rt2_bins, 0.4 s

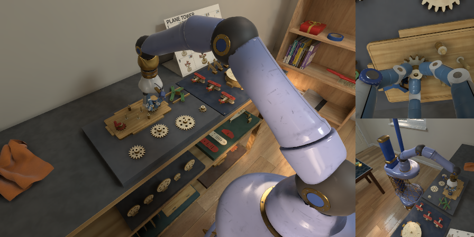R 650 -65 66, 1 1 -100, 71 70 2, 12, tips 0 -12 146, 13 8 146, -12 7 146. Base. Camera 162 329 606, 47 -53 -71, -75 -66 0

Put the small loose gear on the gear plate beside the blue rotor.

0 128 128 124 128 128 134 255 128 128 128 128 128 128 128 128 128 128 128 128
